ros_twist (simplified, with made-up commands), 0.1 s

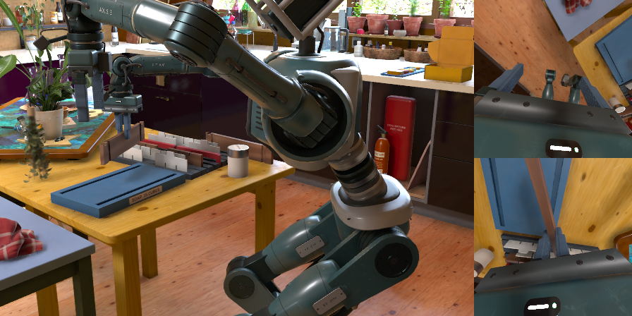R 534 -333 139, 0 2 -100, 98 -21 0, 11. L 482 196 330, 0 0 -100, 0 -100 0, 110. Base. Camera 184 1298 564, 0 -96 -29, -100 0 0

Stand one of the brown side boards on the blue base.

right_twist: {linear: {x: 0.068, y: 0.116, z: -0.001}, angular: {x: 0.03, y: -0.02, z: -0.75}}
right_gripper: {position: 0.000}
left_twist: {linear: {x: 0.000, y: 0.000, z: 0.000}, angular: {x: 0.00, y: 0.00, z: 0.00}}
left_gripper: {position: 0.110}
cmd_vel: {linear: {x: 0.000, y: 0.000}, angular: {z: 0.00}}
